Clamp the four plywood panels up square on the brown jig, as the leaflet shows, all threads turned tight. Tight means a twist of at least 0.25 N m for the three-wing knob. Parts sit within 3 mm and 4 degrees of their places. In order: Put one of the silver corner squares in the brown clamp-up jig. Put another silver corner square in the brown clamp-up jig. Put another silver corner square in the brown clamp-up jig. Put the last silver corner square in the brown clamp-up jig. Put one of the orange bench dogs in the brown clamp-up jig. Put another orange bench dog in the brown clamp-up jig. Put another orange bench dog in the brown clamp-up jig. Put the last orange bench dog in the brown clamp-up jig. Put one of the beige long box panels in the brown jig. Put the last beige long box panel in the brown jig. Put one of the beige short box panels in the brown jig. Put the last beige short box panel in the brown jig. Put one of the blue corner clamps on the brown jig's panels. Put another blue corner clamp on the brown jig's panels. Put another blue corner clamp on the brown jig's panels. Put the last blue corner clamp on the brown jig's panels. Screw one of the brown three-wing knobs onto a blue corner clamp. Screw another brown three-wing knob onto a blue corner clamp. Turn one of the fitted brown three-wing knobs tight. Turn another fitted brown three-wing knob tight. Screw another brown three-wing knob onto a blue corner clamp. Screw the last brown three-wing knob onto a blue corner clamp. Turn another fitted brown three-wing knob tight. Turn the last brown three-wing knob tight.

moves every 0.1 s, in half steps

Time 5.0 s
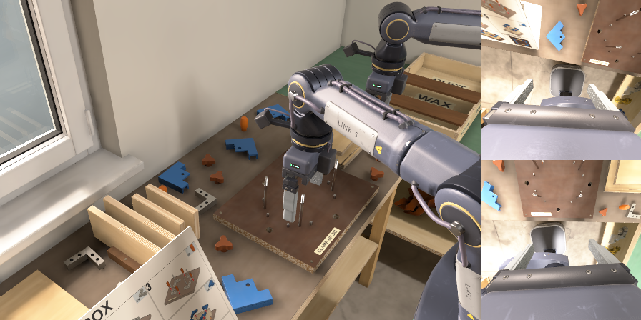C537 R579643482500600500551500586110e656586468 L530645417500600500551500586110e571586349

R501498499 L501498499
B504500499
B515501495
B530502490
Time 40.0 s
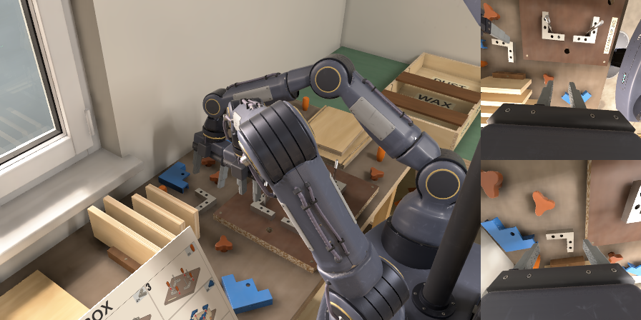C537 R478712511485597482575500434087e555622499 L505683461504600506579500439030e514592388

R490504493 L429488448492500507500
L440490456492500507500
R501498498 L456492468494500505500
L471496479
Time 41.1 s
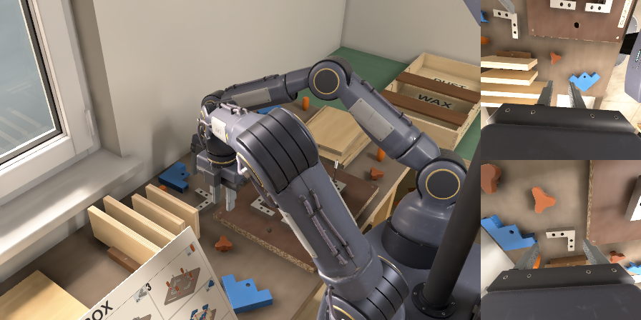C537 R477712511484597482575500434087e555623499 L491681452500600501579500439030e514592383

R504498501
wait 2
L503498500
hold
R501504498
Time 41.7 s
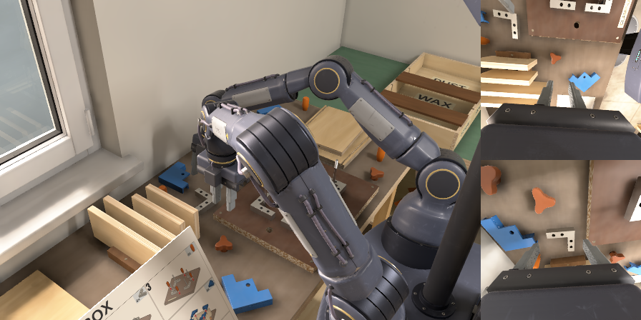C537 R477712511484597482575500434087e555623499 L492681452500600500579500439030e514592383

R500518497
R498530496
R498540496500502500500
R498542496
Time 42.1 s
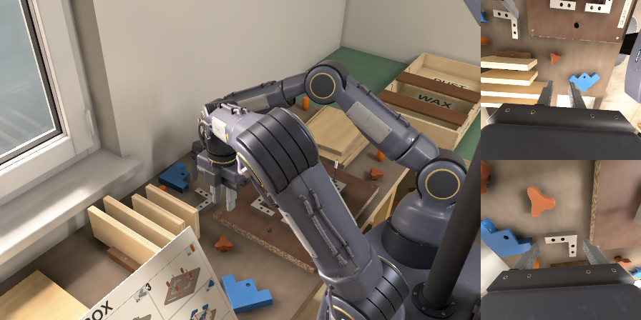C537 R476720510484597482575500434087e553626499 L492681452500600501579500439030e514592383

R499542494
R500534497
R501524498
R501514498499500502470
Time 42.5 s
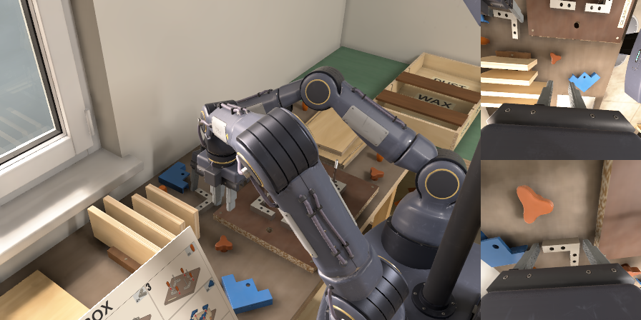C537 R476726510484597482575500434087e551631500 L492681452500600501579500439030e514592383

hold
hold
hold
hold
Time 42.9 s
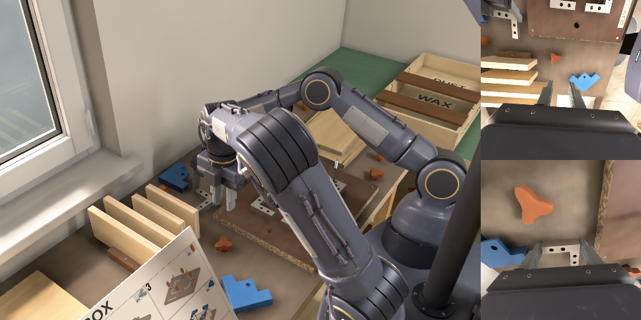C537 R476727509484597481575500434072e551631500 L492681452500600501579500439030e514592383

hold
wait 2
R500490500
R500472500
R501446498
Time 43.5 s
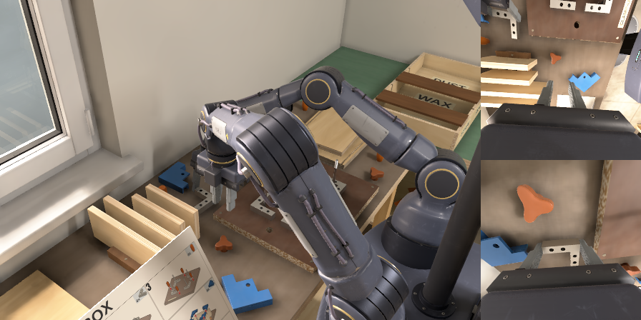C537 R475725510484597481575500434072e551630500 L492681452500600500579500439030e514592383

R503424500
R503410500e520464497
R503404500500498500500
R515408503500490500500
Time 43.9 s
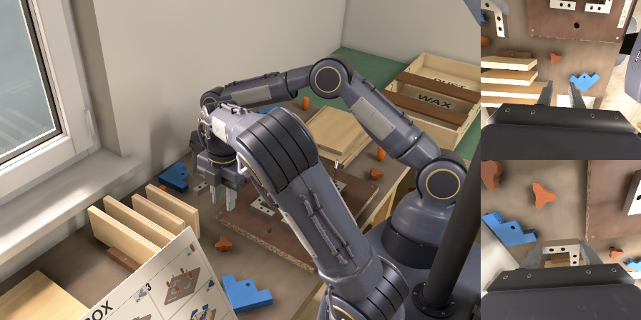C537 R476709510484597482575500434072e556621499 L492681452500600501579500439030e514592383

R536420509500476500500
R557430517500460500500
R575446523500450500500
R583454526498442499500
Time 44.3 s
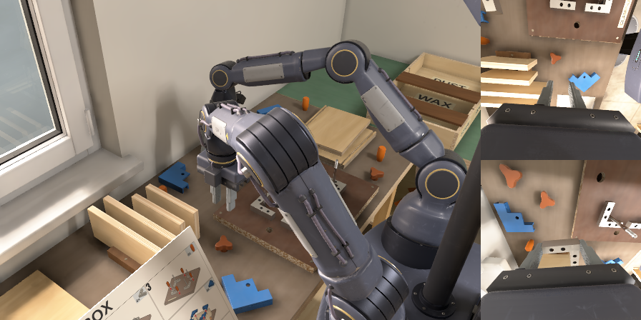C537 R487691513489597478590501457072e565613501 L492681452500600501579500439030e514592383

R584460527498440499500
R584458527500440500500
R587456527500440500500
R585458526500440497500
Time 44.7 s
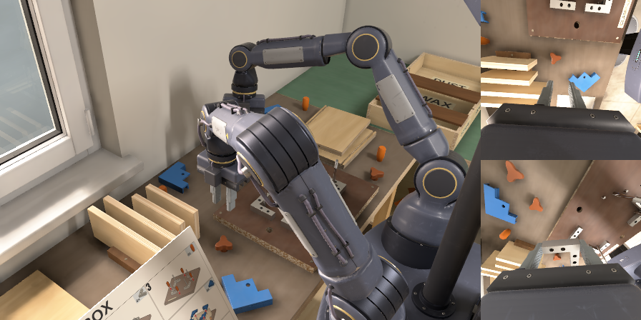C537 R505682519499597476600501502072e577606505 L492681452500600500579500439030e514592383

R584458527500442497500
R583458529500440500500
R583458529500440500500
R586460528498440499500
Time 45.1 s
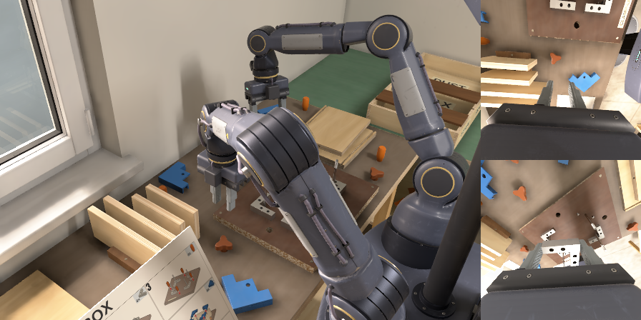C537 R523673526510597478589501545072e588601507 L492681452500600500579500439030e514592383

R586460528498440499500
R577484527500446500500
R561530522501458498500
R536568512501474498500
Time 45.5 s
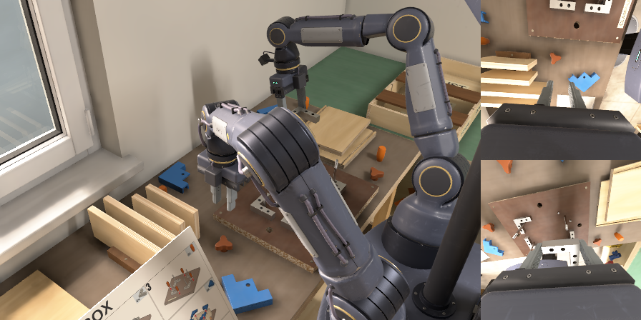C537 R540672532518597484565500576072e597598507 L492681452500600501579500439030e514592383

R516584505500488500500e496518522 L500500500
R504590501500496500500e488524526
R500590500
R501592498
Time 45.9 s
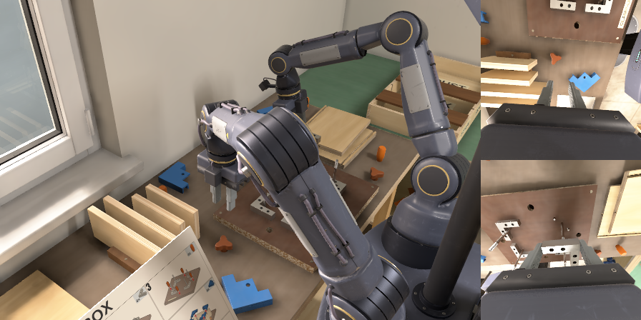C537 R542692533520597485560500580072e595602512 L492681452500600500579500439030e514592383

R501588498
R501584498
R501574498
R501558498
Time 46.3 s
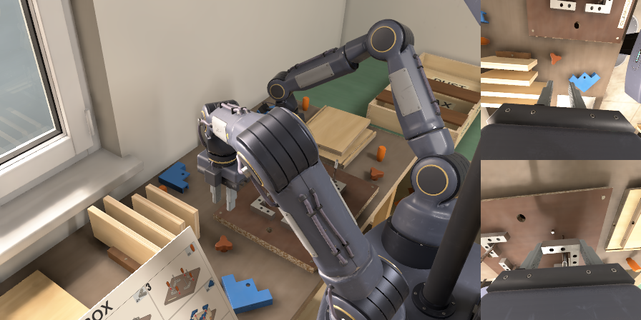C537 R542711533520597485560500580072e590609516 L492681452500600500579500439030e514592383

R501538498
R501520498
R501508498
hold
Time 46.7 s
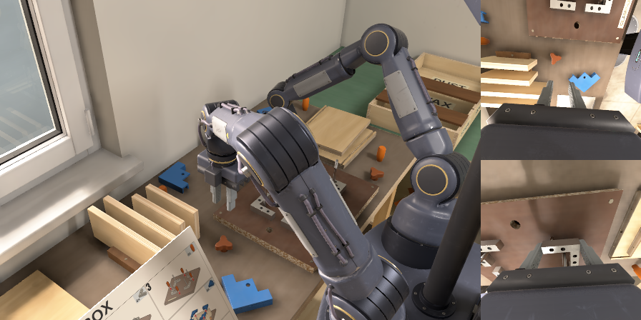C537 R542717533519597485560500580072e588611518 L492681452500600500579500439030e514592383

hold
hold
hold
R500496497
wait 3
R501500498
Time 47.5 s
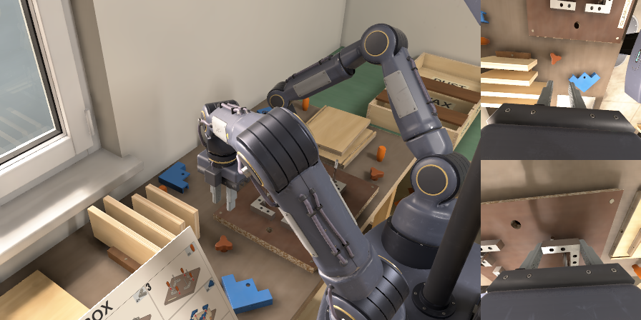C537 R542717533519597485560500580072e588611518 L492681452500600500579500439030e514592383

R500504497
R500508497
R500508500
R500508500502498501500
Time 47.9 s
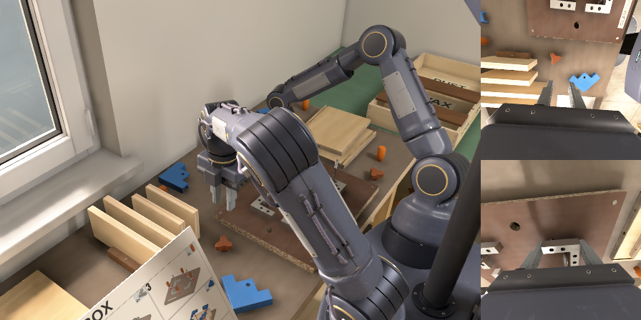C537 R541719533519597485560500580072e587612518 L492681452500600500579500439030e514592383

R501508498
R502506497
R501508498
R500508497
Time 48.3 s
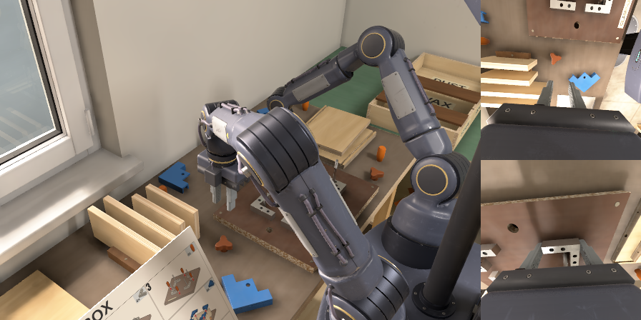C537 R541721532519597486560500580072e586613519 L492681452500600500579500439030e514592383

R500508497
R502506497
hold
hold
R501498498
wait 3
R501498498500500500512
hold
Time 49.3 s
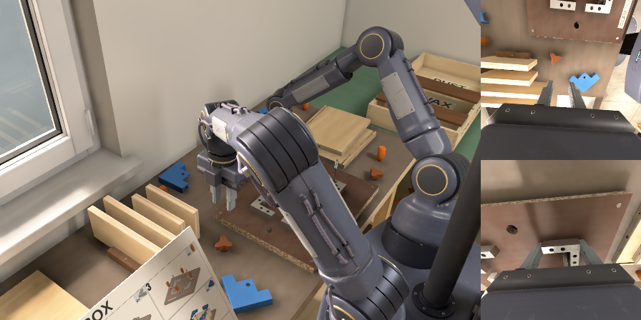C537 R541721533519597486560500580072e586614519 L492681452500600500579500439030e514592383

hold
hold
hold
hold
R501494498
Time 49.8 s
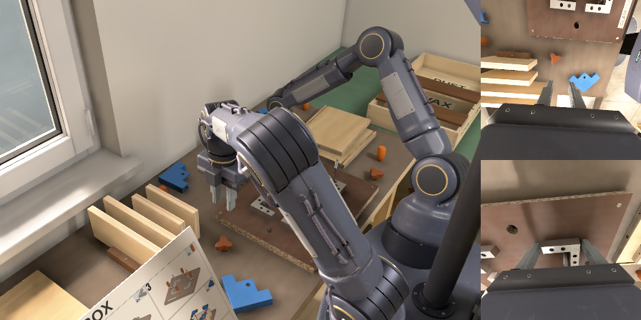C537 R541721532519597486560500580084e586614519 L492681452500600500579500439030e514592383

R501478498
R500456497
R500432497
R501414498
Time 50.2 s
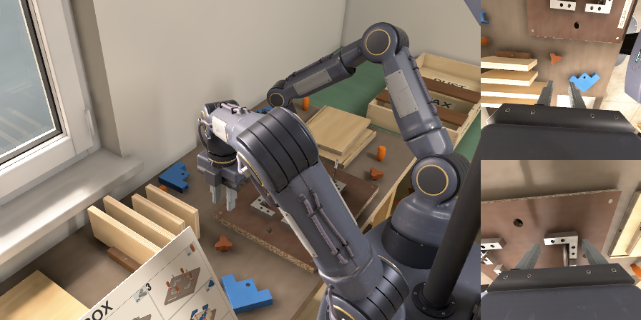C537 R541715532519597486560500580084e589609516 L492681452500600500579500439030e514592383

R501404498
R501404498
R501404498
R501408498
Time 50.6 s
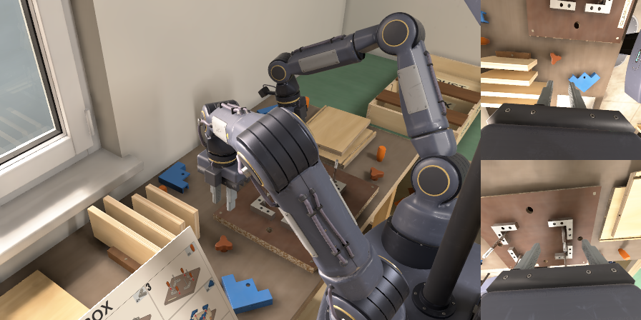C537 R541692532519597486560500580084e595602511 L492681452500600500579500439030e514592383

R501418498
R501434498
R501452498
R501470498
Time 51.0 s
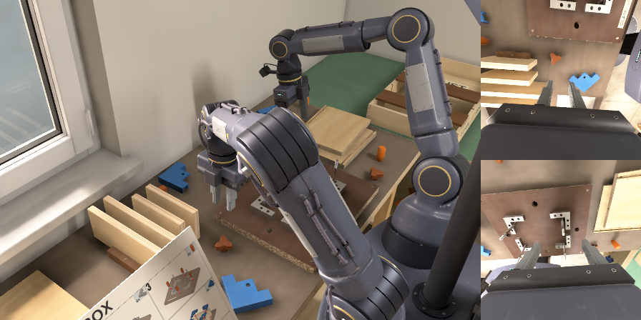C537 R541677532519597486560500580084e598598507 L492681452500600500579500439030e514592383

hold
R501496498
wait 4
R503500500
hold
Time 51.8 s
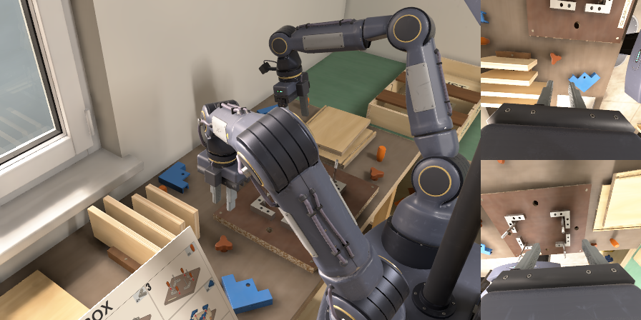C537 R541676532519597486560500580084e598598507 L492681452500600500579500439030e514592383

R501500498
hold
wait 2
B500495500
B500483500
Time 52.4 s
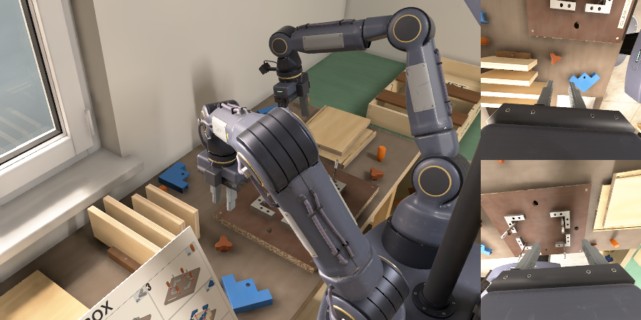C537 R541676533519597486560500580084e598598507 L492681453500600501579500439030e514592384

B500467500
B501455499
B501447499
B501443500
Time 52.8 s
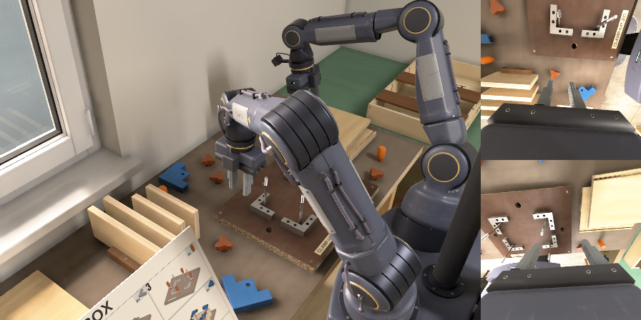C537 R553676548519597486560500580084e609598522 L503681468500600501579500439030e525592399

B500446500
B500452499
B500464499
B500477500
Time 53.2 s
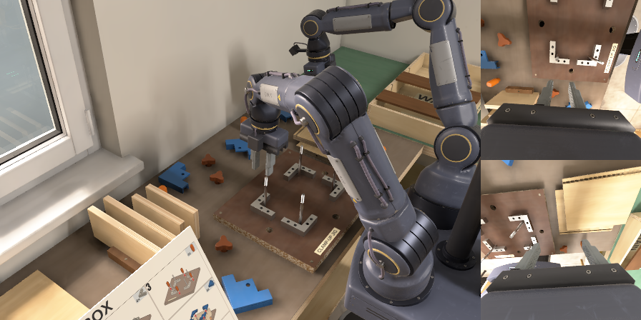C537 R566676565519597486560500580084e622598539 L516681485500600500579500439030e537592415

B500491500
hold
hold
hold
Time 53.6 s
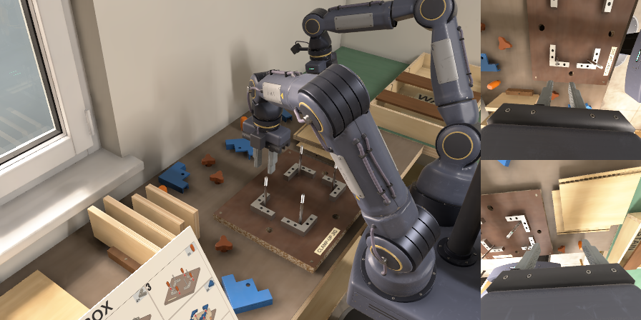C537 R566676566519597486560500580084e623598541 L517681486500600501579500439030e539592417

hold
hold
hold
R498500499 L498500499500498500500
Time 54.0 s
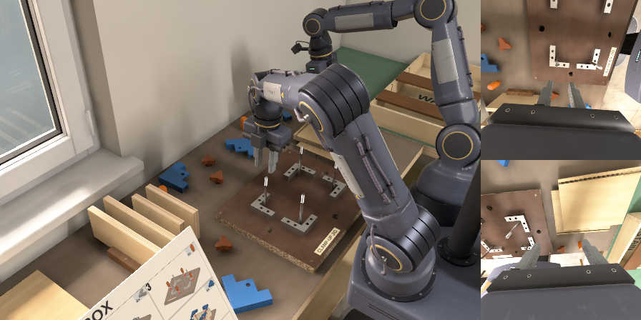C537 R567676567519597486560500580084e623598541 L517681487500600500579500439030e539592417

R487506508502500504500 L485506504504484498500
R470514518506500509463 L467512511505468496516
R451526526511500513500 L447520518509450494500
R435534534514500518500 L430526525514436495500
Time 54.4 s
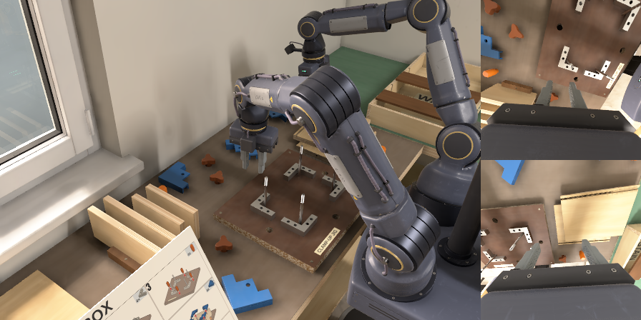C537 R558681571512599491560500580084e620600543 L508685490502600506594500465040e536594420

R429536540516500519500 L422530525515430496500
R429536543515500521500 L421530527516428499500
R428536541515500521500 L416530528516424502500
R427536543516500522500 L416528528516424505500
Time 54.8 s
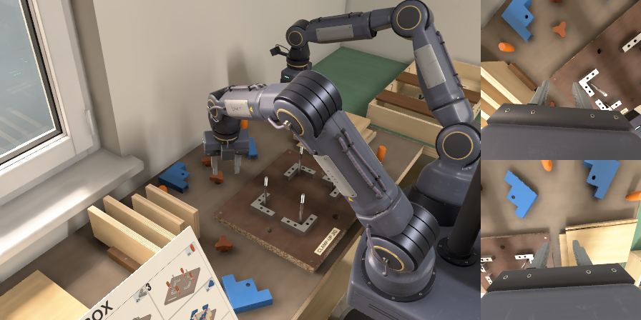C537 R544688580499600500560500580047e612606546 L492691496498599516599500513046e530599425

R425536542516500522500 L415528525516426505500
R428534541516500522500 L418528524515428506500
R427534543516500522500 L415528525515426511500
R427534543515500521500 L414528524512426514500
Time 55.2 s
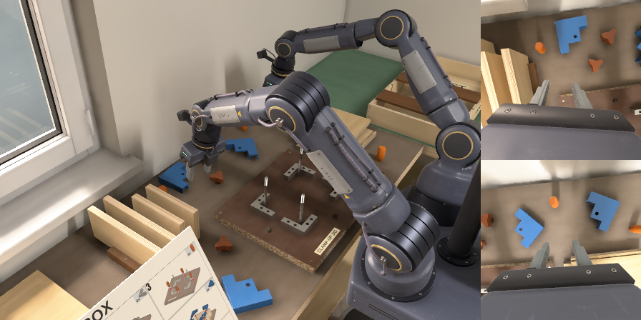C537 R527696589484598512560500580047e604614548 L473698501482596522576500565046e527604435

R427534543515500521500 L414528524509426514500
R429532540516500519500 L417526522508430513500
R438528534514500518500 L428522517507436515500
R450522528513500517500 L439520512505446514500
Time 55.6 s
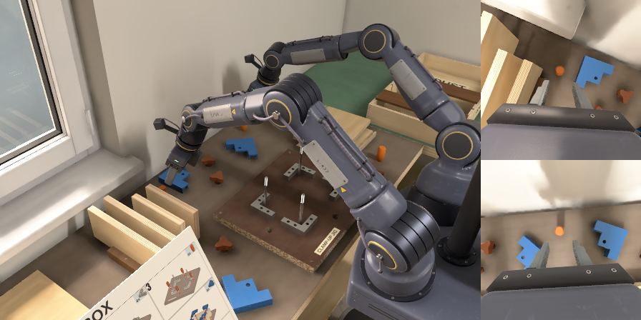C537 R510704599469592523560500580047e595623550 L452705506461591511528500596046e527613451

R465516521509500511500 L457514508503462510500
R477508511505500506500 L475508504501476506500
R489502505 L489502502500488503500
L498498499500496503500
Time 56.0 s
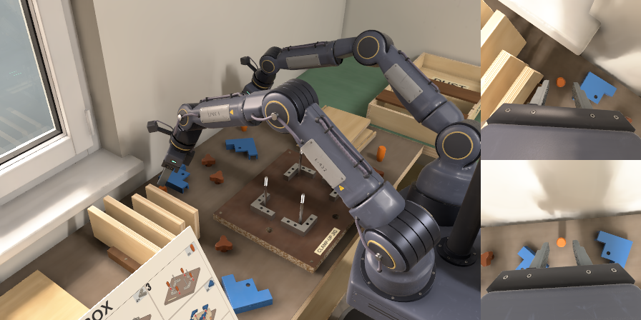C537 R506706602465590526560500580047e592628551 L447706507457590505512500599046e527619459

hold
hold
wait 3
L500498497
hold
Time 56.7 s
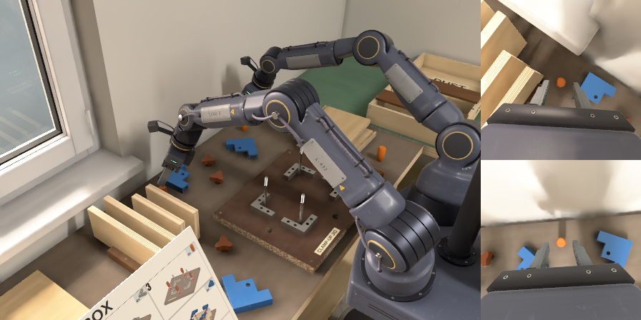C537 R506706602465590526560500580047e592628551 L447706507456590505512500599046e527619459

hold
hold
R498518499502500501500
R496538502
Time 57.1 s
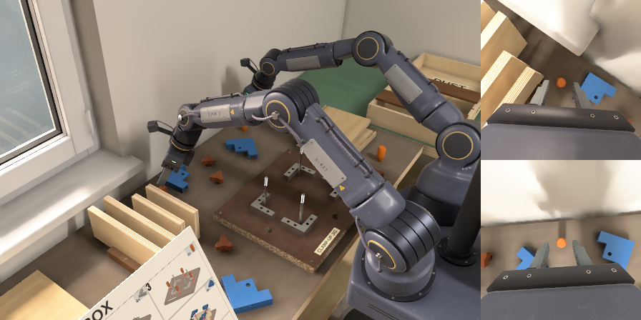C537 R506709602465590527560500580047e592629551 L447706507456590505512500599046e527619459

R495550504 L501500498
R494550505
R495542504
R496528502500502503500
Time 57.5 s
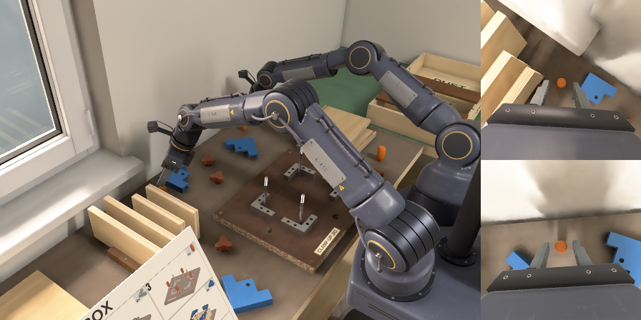C537 R504719603465590527560500580047e589636552 L447707507456590505512500599046e527619459

R500512500
R501504498500500500500
hold
R501498498500500500463
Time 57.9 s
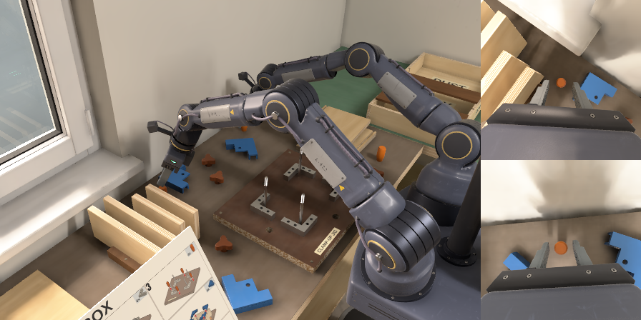C537 R504721603464590527560500580047e588637552 L447706507456590505512500599046e527619459

hold
hold
hold
hold
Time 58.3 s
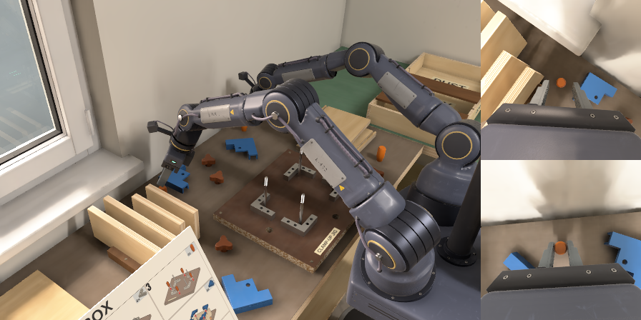C537 R504721603464590527560500580024e588637552 L447706507456590505512500599046e527619459

hold
R502494497
R502478494
R504458488
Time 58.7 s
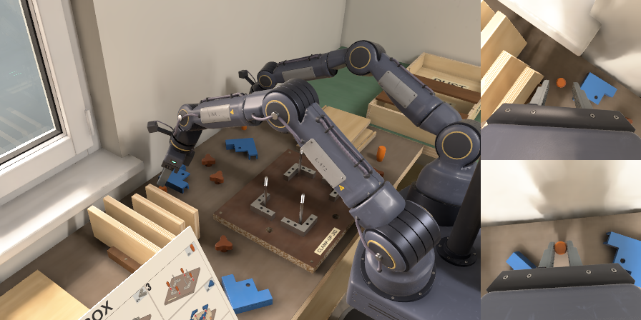C537 R504719603464589527560500580024e589636552 L447707507456590505512500599046e527619459

R509446464e515456489
R513444438
R517456416
R520470408
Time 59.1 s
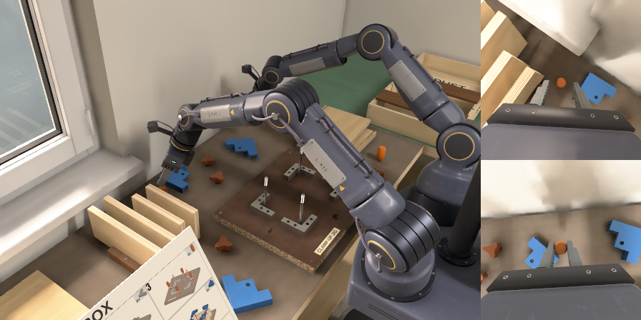C537 R506708591464589527560500580024e593622547 L447706507456590505512500599046e527619459

R519482403
R518490404
R519494403
R521494404
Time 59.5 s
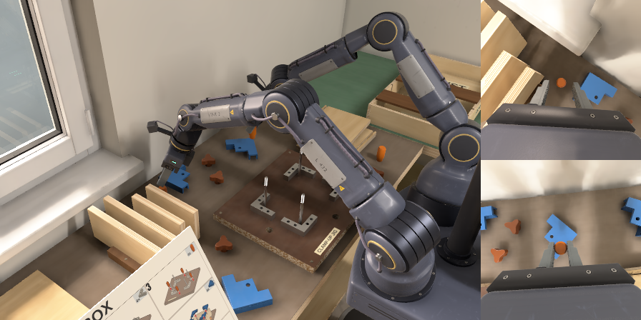C537 R511705567464589527560500580024e595609536 L447707507456590505512500599046e527619459

R521496404
R519496403
R520496401
R520498401
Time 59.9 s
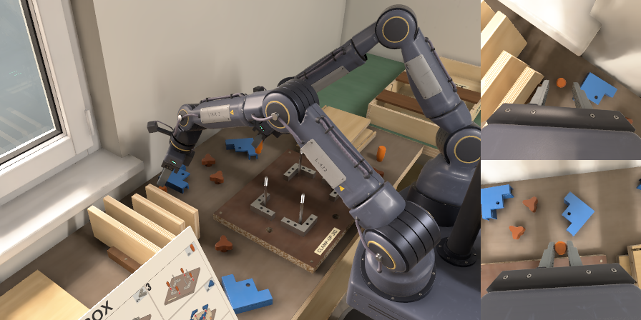C537 R515705545464589527560500580024e595601523 L447707507456590505512500599046e527619459

R520502401
R518506404
R517514416
R515522432
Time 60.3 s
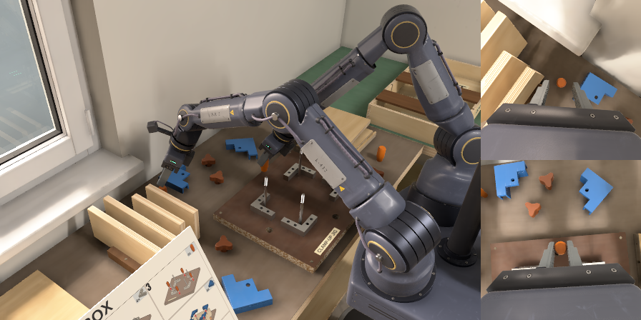C537 R518707528464589527560500580024e594597508 L447706507456590505512500599046e527619459

R509524460
R505524479e482510487
hold
R503502500
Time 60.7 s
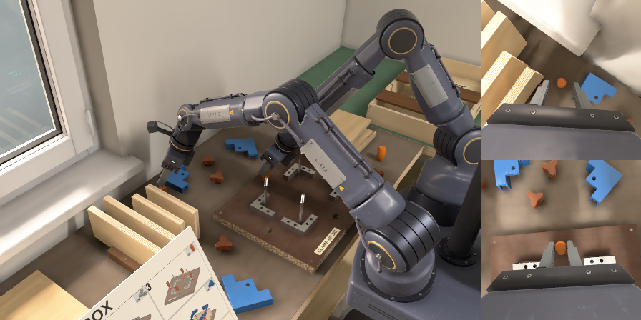C537 R519711522465590527560500580024e591598503 L447707507456590505512500599046e527619459

hold
hold
R501500498
R501504498
R500508500
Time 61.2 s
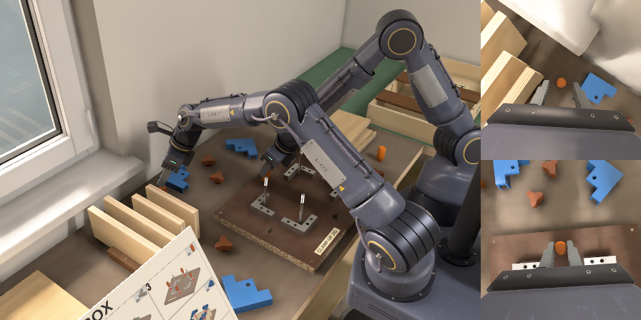C537 R519712522465590527560500580024e590599503 L447707507456590505512500599046e527619459

R502508501
R502508501
R501510498500498500500
R501510498
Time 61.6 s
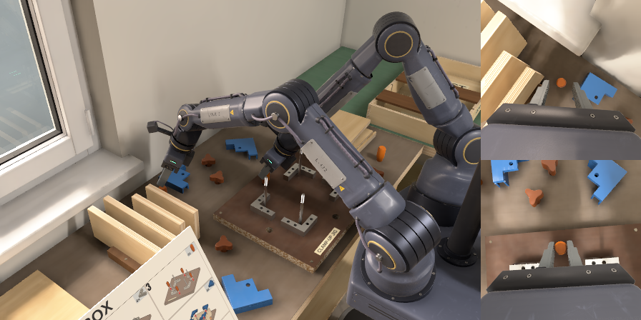C537 R519715522464590526560500580024e589600503 L447707507456590505512500599046e527619459

R503508500
R503508500
R503510500
R502510501
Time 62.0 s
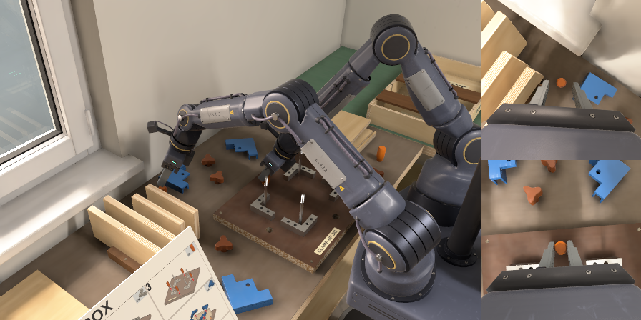C537 R519717522464590526560500580024e587601502 L447707507456590505512500599046e527619459

R500508500
R500508500
R502510501
R502508501
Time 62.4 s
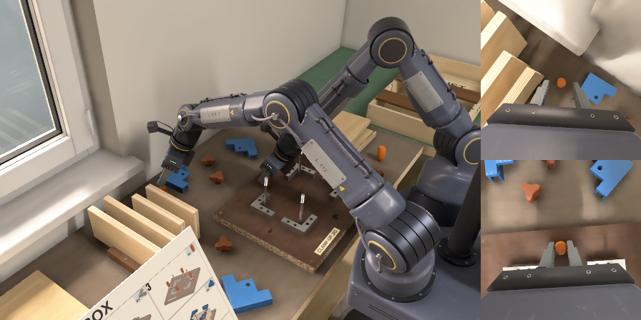C537 R519719522464590526560500580024e585602501 L447706507456590505512500599046e527619459

R500504500
hold
hold
R502498501
hold
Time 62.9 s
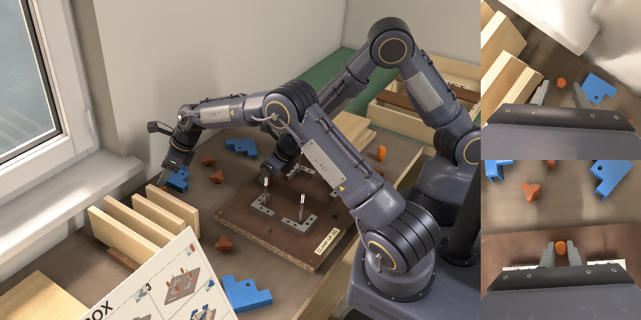C537 R519719522465590526560500580024e585602501 L447707507456590505512500599046e527619459

hold
hold
R501500498502500501513
hold
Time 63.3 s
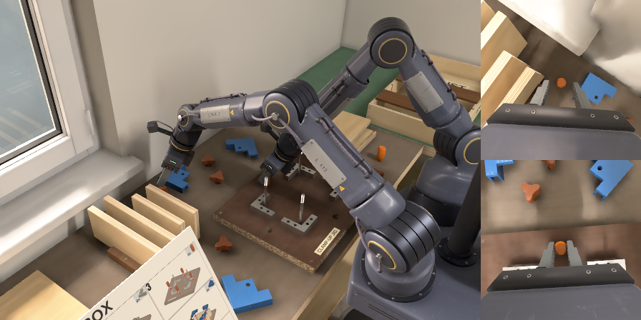C537 R519719522464590526560500580024e585602500 L447707507456590505512500599046e527619459

R500500500500500500500
hold
R503498500
hold
